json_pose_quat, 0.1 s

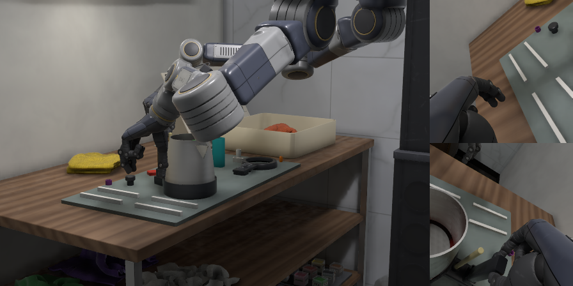R 591 1 150, 0 0 -100, 29 96 0, 11, tips 15 29 124, 15 64 125, 7 45 63, -10 42 56, -22 42 51. L 439 253 122, 1 0 -100, -100 -4 -1, 69, tips 15 -5 124, 23 -89 125, 6 -89 125, -10 -41 66, -22 -39 60. Base. Camera -445 1311 456, 54 -82 -20, -83 -55 -1
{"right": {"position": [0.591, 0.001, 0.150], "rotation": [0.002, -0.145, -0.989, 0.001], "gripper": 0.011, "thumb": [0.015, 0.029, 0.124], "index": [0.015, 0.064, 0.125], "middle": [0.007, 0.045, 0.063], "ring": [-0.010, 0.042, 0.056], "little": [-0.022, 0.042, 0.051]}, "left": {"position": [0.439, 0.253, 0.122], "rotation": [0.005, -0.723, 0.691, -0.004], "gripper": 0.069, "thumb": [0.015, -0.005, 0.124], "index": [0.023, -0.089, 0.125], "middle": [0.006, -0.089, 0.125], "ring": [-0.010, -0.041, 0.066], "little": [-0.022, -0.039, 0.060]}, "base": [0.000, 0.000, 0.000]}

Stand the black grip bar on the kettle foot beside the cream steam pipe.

{"right": {"position": [0.591, 0.000, 0.151], "gripper": 0.000, "thumb": [0.017, 0.047, 0.118], "index": [0.018, 0.047, 0.119], "middle": [0.007, 0.045, 0.062], "ring": [-0.010, 0.042, 0.057]}, "left": {"gripper": 0.090, "thumb": [0.015, 0.008, 0.124], "index": [0.021, -0.101, 0.125], "middle": [0.005, -0.101, 0.126], "ring": [-0.012, -0.052, 0.106], "little": [-0.021, -0.040, 0.086]}}
